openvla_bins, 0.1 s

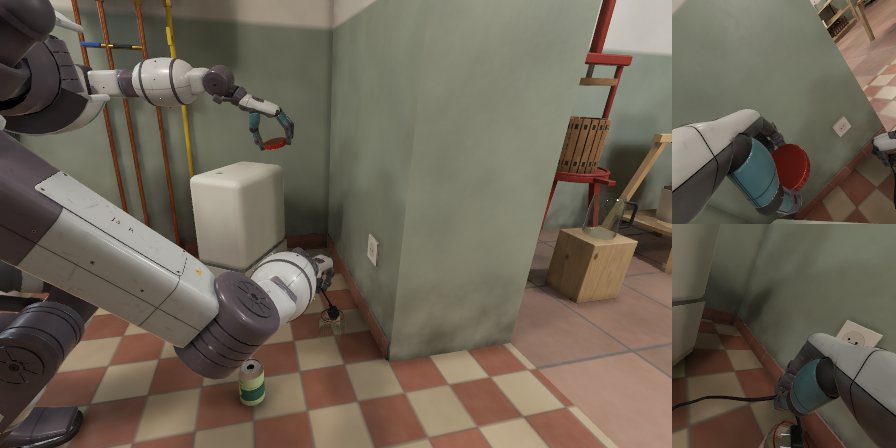R -53 207 1166, 4 74 67, 55 -58 60, 0, tips 22 44 155, 30 61 154, 6 60 154. L -208 -280 1177, 21 83 51, -98 22 4, 67, tips 23 -13 153, 31 -104 155, 5 -98 154. Camera 799, 3 -93 -36

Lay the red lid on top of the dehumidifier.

129 134 129 128 128 128 0 128 128 128 128 128 128 128 128 128 128 128 128 128 128 128 113 128 128 128 128 128 128 128 128 128
